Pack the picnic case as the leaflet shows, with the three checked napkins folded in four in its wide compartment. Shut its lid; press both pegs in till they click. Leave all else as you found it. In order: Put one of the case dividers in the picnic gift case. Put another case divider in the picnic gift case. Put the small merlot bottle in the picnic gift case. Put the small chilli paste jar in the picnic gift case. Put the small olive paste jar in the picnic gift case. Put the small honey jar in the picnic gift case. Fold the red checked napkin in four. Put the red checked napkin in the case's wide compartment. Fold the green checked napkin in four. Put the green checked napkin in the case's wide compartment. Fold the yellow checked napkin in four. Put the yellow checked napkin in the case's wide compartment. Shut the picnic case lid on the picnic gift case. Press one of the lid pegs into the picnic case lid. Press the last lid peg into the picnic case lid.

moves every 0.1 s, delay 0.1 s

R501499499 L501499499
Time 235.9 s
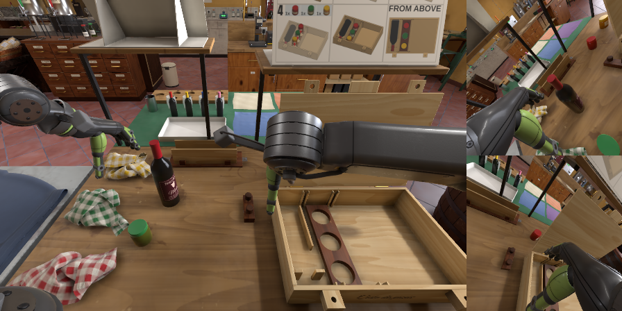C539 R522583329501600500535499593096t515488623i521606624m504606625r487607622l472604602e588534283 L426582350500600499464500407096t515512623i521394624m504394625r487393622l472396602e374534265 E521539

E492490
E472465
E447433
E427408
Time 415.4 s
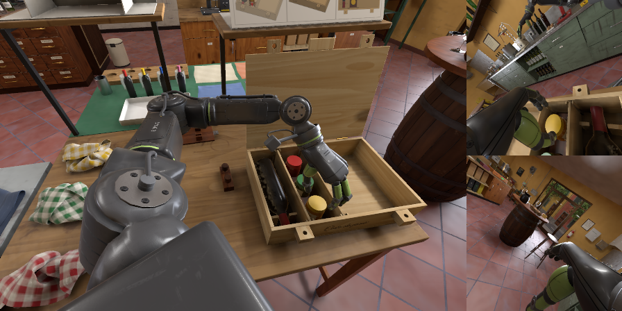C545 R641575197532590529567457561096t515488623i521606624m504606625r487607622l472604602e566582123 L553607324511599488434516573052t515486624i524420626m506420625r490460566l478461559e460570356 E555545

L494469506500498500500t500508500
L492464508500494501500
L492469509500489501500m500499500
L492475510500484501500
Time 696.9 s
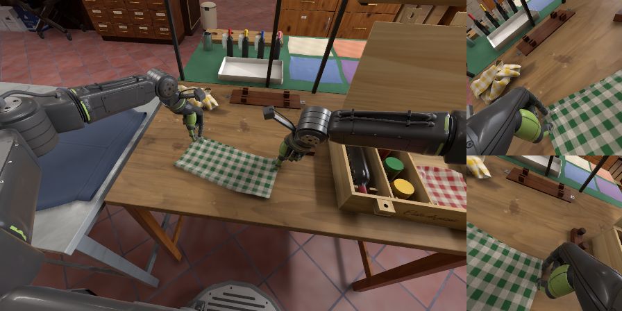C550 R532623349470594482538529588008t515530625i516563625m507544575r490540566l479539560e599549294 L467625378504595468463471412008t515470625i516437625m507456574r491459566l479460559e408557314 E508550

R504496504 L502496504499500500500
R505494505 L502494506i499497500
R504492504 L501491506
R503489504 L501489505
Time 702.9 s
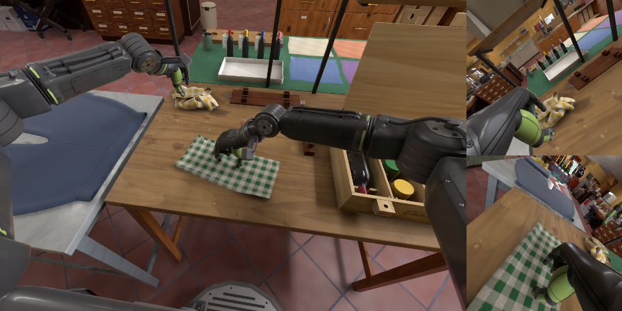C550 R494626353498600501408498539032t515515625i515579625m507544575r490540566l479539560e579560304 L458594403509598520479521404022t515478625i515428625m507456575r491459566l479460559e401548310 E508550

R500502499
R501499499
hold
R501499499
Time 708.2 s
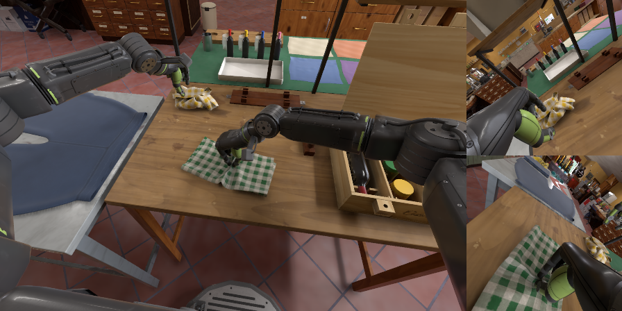C550 R494626353498600501408498539001t515527624i518542622m507544566r490540558l479540553e579560305 L458594403509598520479521404022t515478625i515428625m507456575r491459566l479460559e401548310 E508550

R501503498m500501498r499501499l500501499
hold
Rr500502499
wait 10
R500504499
hold
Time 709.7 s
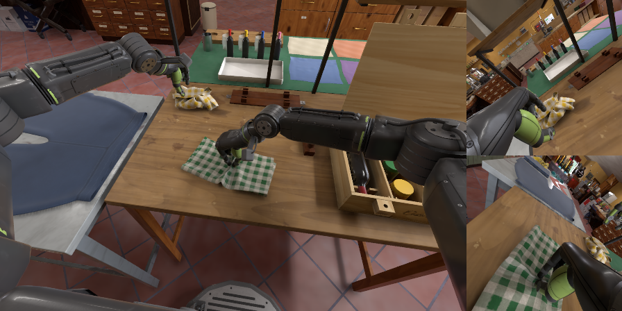C550 R494626353498600501408498539002t515527624i518543623m507545563r490543556l478542551e579560305 L458594403509598520479521404022t515478625i515428625m507456575r491459566l479460559e401548310 E508550

R501503498
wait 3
Rt501513497i502489495
Rt502517495i503486492
Rt502519494i503485492
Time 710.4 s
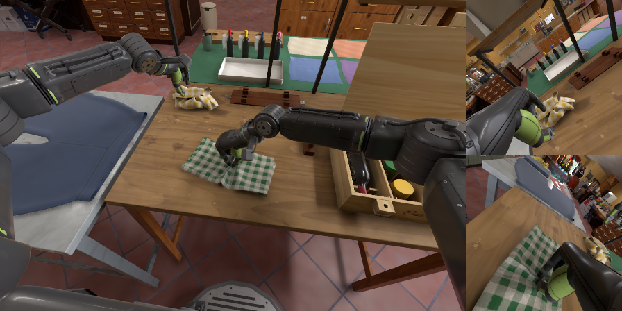C550 R494626353499600501408498539001t515527624i518543623m507545563r490543556l478542551e579560305 L458594403509598520479521404022t515478625i515428625m507456575r491459566l479460559e401548310 E508550

hold
hold
R501499499
R501499498
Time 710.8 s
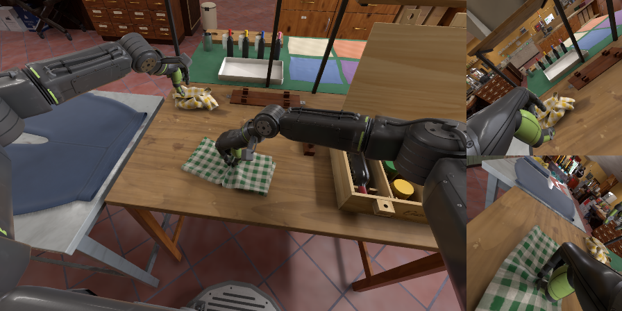C550 R494626353498600501408498539000t515528623i518542622m507545563r490543556l478542551e579560304 L458594403509598520479521404022t515478625i515428625m507456575r491459566l479460559e401548310 E508550

R501497498t502519495
R501494498
R501490499
R500489499
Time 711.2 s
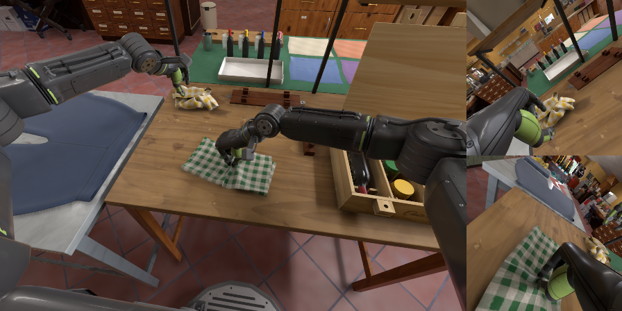C550 R494625353498600501408498539000t515529624i518543623m507545563r490543556l478542551e579560304 L458594403509598520479521404022t515478625i515428625m507456575r491459566l479460559e401548310 E508550

R500490499
R501490499
R501490499
R500490499
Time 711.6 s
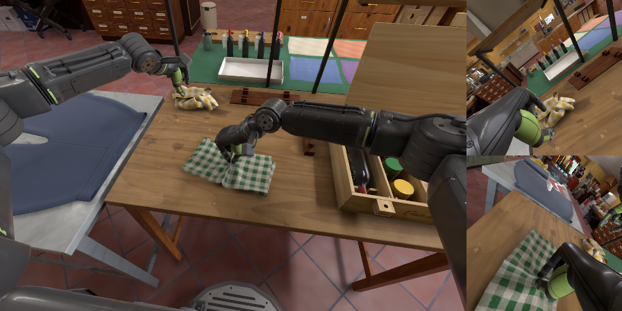C550 R494621353498600501408498539000t515529624i518543623m507545563r490543556l478542551e580558304 L458594403509598520479521404022t515478625i515428625m507456575r491459566l479460559e401548310 E508550

R500490499
R501490499
R501491498
R501492499
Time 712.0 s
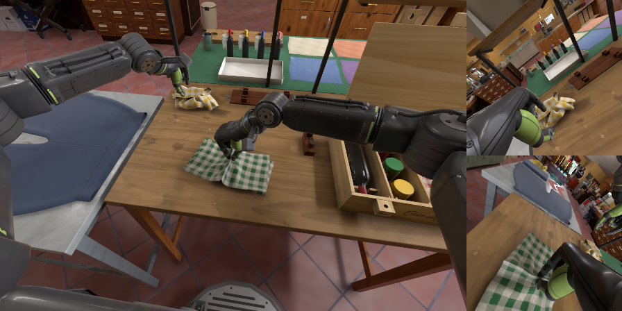C550 R494617353498600501408498538000t515529624i518543623m507545563r490543556l478542551e580556304 L458594403509598520479521404022t515478625i515428625m507456575r491459566l479460559e401548310 E508550

R501493499
R501495499
hold
hold
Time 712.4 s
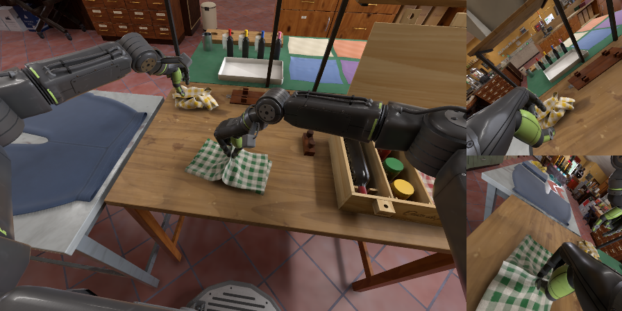C550 R493615353498600501408498539000t515529624i518543623m507545563r490543556l478542551e580555304 L458594403509598520479521404022t515478625i515428625m507456575r491459566l479460559e401548310 E508550

hold
R501496499
R501493499
R502489499
R502486499e501491500
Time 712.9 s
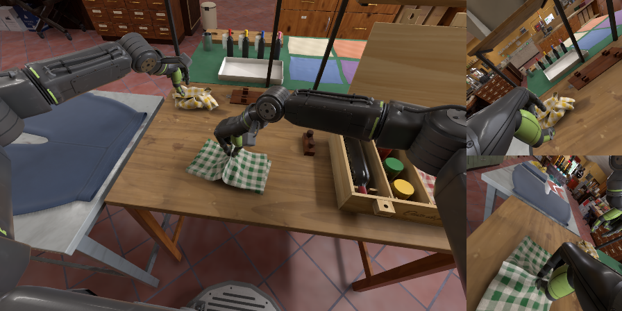C550 R494614353498600501408498539000t515529624i518543623m507545563r490543556l478542551e581554304 L458594403509598520479521404022t515478625i515428625m507456575r491459566l479460559e401548310 E508550

R502484499
R501484499
R502484499
R502484499
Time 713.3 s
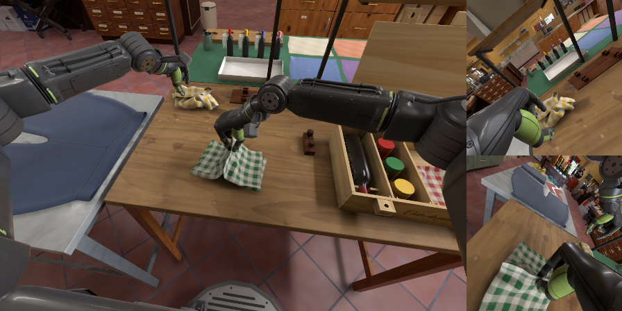C550 R494607353498600501408498538000t515529624i518543623m507545563r490543556l478542551e581550304 L458593403509598520479521404022t515478625i515428625m507456575r491459566l479460559e401548310 E508550

R502485499
R502486499
R502488499
R501492499
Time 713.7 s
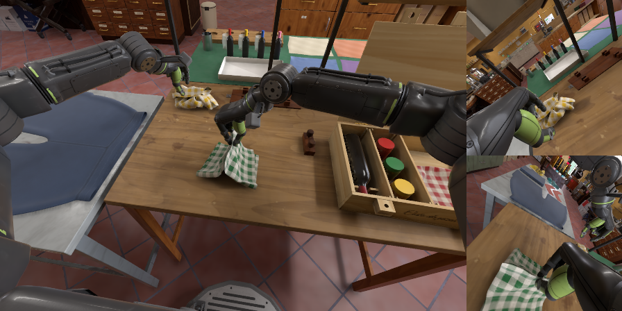C550 R495601353498600501408498538000t515529624i518543623m507545563r490543556l478542551e582547304 L458593403509598520479521404022t515478625i515428625m507456575r491459566l479460559e401548310 E508550

hold
hold
hold
hold
R501492498
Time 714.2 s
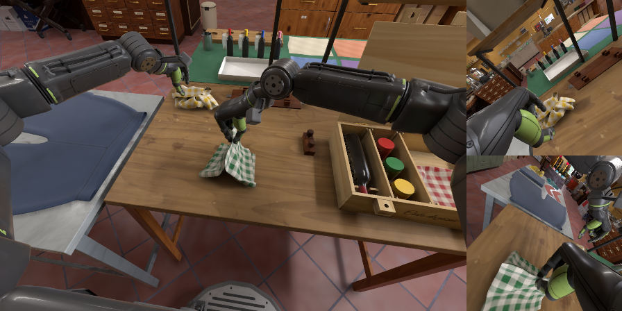C550 R495599353498600501408498538000t515529624i518543623m507545563r490543556l478542551e582546303 L458593403509598520479521404022t515478625i515428625m507456575r491459566l479460559e401548310 E508550

R502484498500501500500
R503476499500502500500e502487498
R505472498500502500500e503483497
R508468497500502500500e505484496
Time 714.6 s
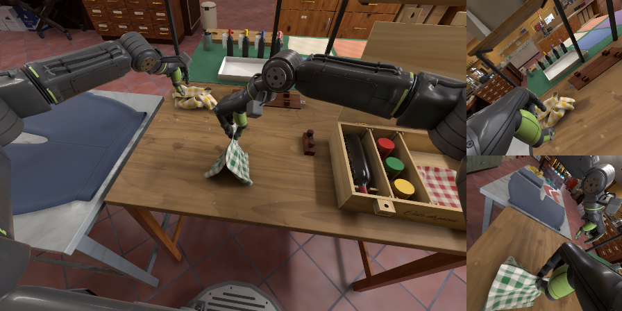C550 R495594352498600501408498540000t515529624i518543623m507545563r490543556l478542551e583543303 L458593403509598520479521404022t515478625i515428625m507456575r491459566l479460559e401548310 E508550

R511466497500503500500e507483494
R515466496500505500500
R520470494500507500500
R525473493500509500500
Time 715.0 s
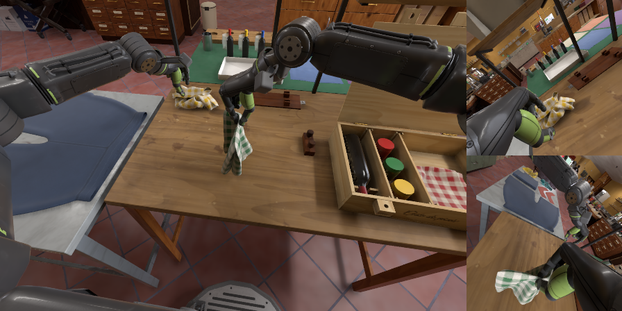C550 R500580351498600501410498544000t515529624i518543623m507545563r490543556l478542551e586535300 L458593403509598520479521404022t515478625i515428625m507456575r491459566l479460559e401548310 E508550

R528477492500509500500
R530481491500509500500
R532484490500509500500e523489481
R533487490499509500500e523490480
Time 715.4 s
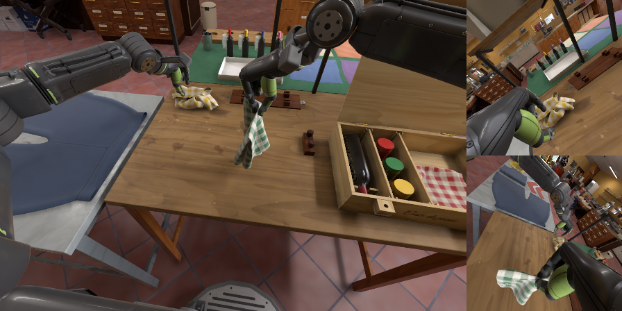C550 R511570348498600501417498556000t515529624i518543623m507545563r490543556l478542551e596530293 L458593403509598520479521404022t515478625i515428625m507456575r491459566l479460559e401548310 E508550

R533488490499509500500
R534491490500509499500
R534493489500509499500
R535494489500509500500
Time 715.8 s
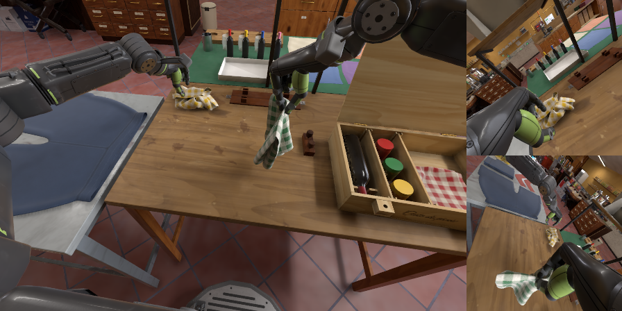C550 R526566345499600501426498567000t515529624i518543623m507545563r490543556l478542551e606527284 L458594403509598520479521404022t515478625i515428625m507456575r491459566l479460559e401548310 E508550

R535496489500509500500
R535497488500510500500e519501475
R534498488500510500500e517501475
R534498488500509499500e516504476
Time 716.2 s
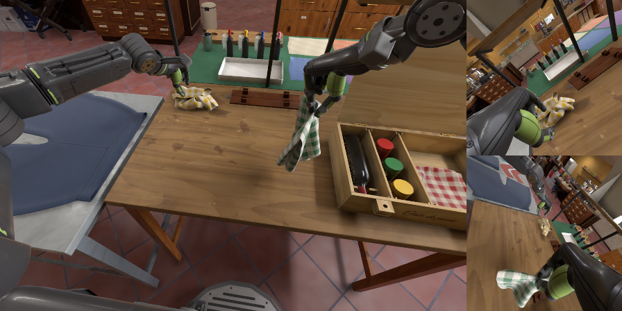C550 R541564340498600502436498577000t516529624i518543623m507545563r490543556l478542551e616528273 L458594403509598520479521404022t515478625i515428625m507456575r491459566l479460559e401548310 E508550

R534498488499509499500e515504476
R534498489499509500500
R534498488500509500500
R534499487500509500500
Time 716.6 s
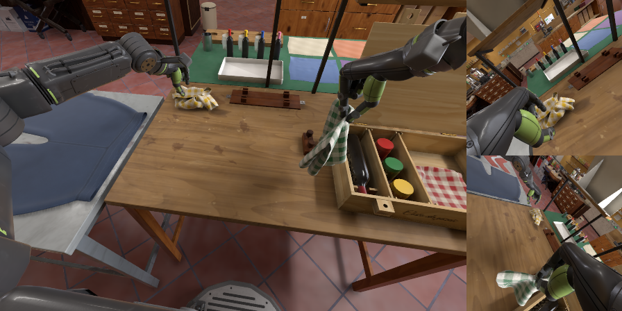C550 R556564336499600501448498585000t516529624i518543623m507545563r490543556l478542551e623530262 L458593403509598520479521404022t515478625i515428625m507456575r491459566l479460559e401548310 E508550

R534498487500510499500
R533498487500510499500
R530498488500508500500
R519499492500505500500
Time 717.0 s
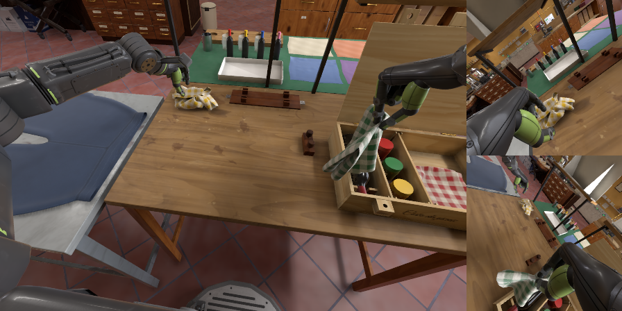C550 R571563331499600502461498592000t516529624i518543623m507545563r490543556l478542551e628535251 L458593403509598520479521404022t515478625i515428625m507456575r491459566l479460559e401548310 E508550

hold
hold
hold
hold
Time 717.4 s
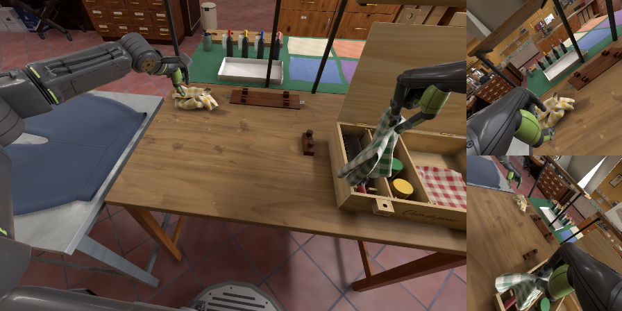C550 R576563329499600502465498594000t516529624i518543623m507545563r490543556l478542551e630536247 L458593404509598520479521404022t515478625i515428625m507456575r491459566l479460559e401548310 E508550

hold
hold
R499498499
hold
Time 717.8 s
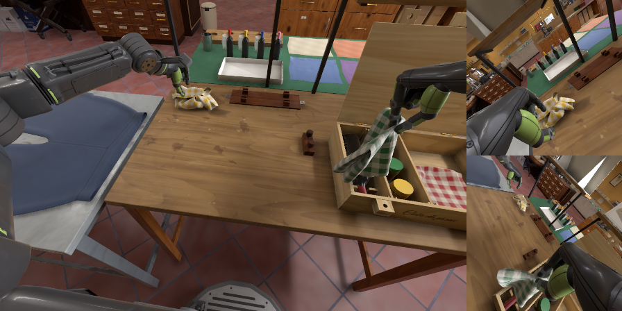C550 R576563329499600502465498594000t516529624i518543623m507545563r490543556l478542551e630536247 L458594404509598520479521404022t515478625i515428625m507456575r491459566l479460559e401548310 E508550

R499499499
hold
hold
R514499493500504500500
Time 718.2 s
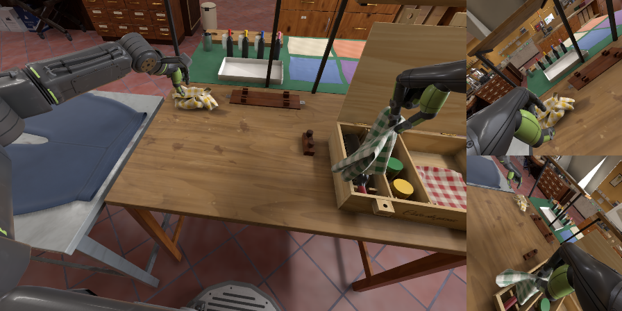C550 R576563329499600502465498594000t516529624i518543623m507545563r490543556l478542551e630536247 L458594404509598520479521404022t515478625i515428625m507456575r491459566l479460559e401548310 E508550

R528499487500508500500
R533498484500509500500
R533498484500508500500
R532499484500508499500
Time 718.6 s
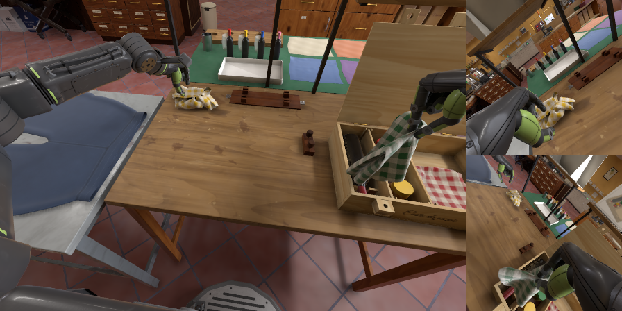C550 R585563325499600502474498596000t516529624i518543623m507545563r490543556l478542551e632540240 L458593403509598520479521404022t515478625i515428625m507456575r491459566l479460559e401548310 E508550

R531499483500508499500
R530499482500507500500
R531499481499507500500
R530499480499508500500
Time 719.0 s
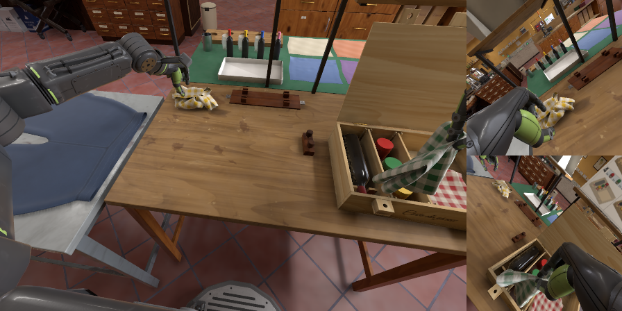C550 R600563318499600502485498599000t516529624i518543623m507545563r490543556l478542551e633545229 L458593404509598520479521404022t515478625i515428625m507456575r491459566l479460559e401548310 E508550

R529499480500508499500
R529500479500507499500
R528500479500507500500
R528500478500508500500e496514482
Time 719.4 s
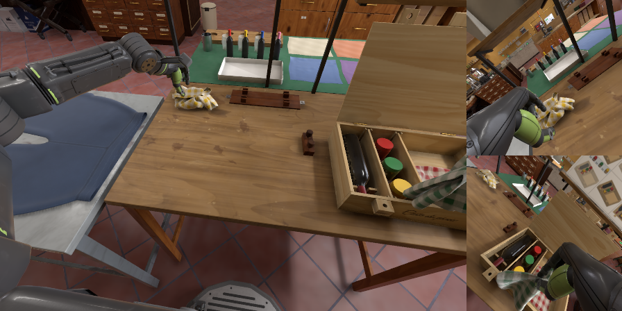C550 R613564310500600502496498600000t516529624i518543623m507545563r490543556l478542551e632551220 L458593404509598520479521404022t515478625i515428625m507456575r491459566l479460559e401548310 E508550

R527500477500508499500e496514483
R526502476499507500500e495514483
R525503476499506500500e495514484
R523506475499505500500
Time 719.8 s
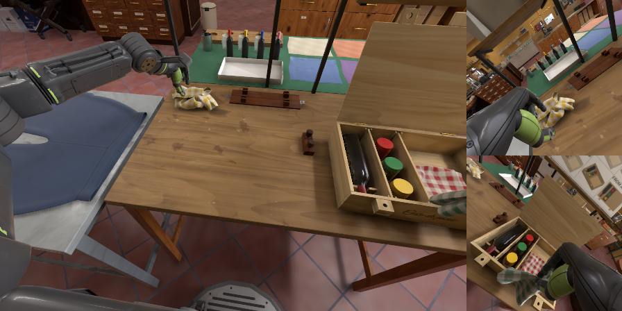C550 R626565300500600502508498600000t516529624i518543623m507545563r490543556l478542551e631557212 L458594404509598520479521404022t515478625i515428625m507456575r491459566l479460559e401548310 E508550

R522510474498505499500
R518514477499505499500
R513521480499504500500
R506524487
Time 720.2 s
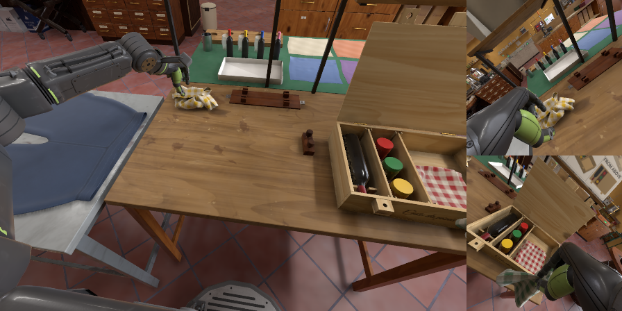C550 R636569290500600501516499599000t516529624i518543623m507545563r490543556l478542551e627563203 L458593404509598520479521404022t515478625i515428625m507456575r491459566l479460559e401548310 E508550

R502523493e492512487
R500518497e494510491
R499512499e496507494
R498506499
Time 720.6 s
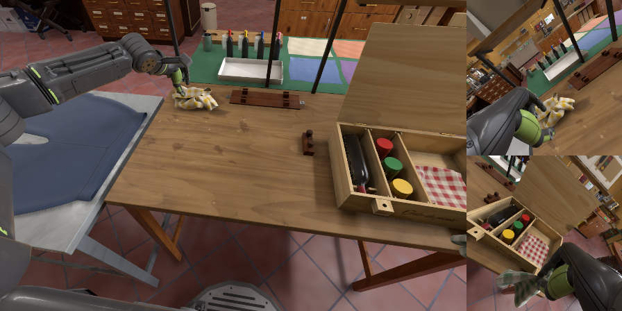C550 R638580287500600500517500598000t516529624i518543623m507545563r490543556l478542551e624568198 L458594404509598520479521404022t515478625i515428625m507456575r491459566l479460559e401548311 E508550

hold
hold
hold
hold
